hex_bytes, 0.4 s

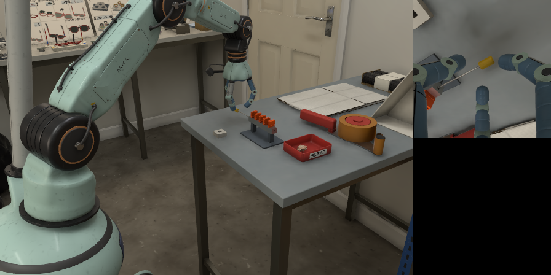R 87 450 1173, 0 100 0, 52 0 85, 45, tips 0 -31 146, 27 15 146, -26 16 147. Camera 522, -2 44 90, 100 4 0

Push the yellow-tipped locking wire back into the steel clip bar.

8027FC86D800800800AEA800800800800800800800800800
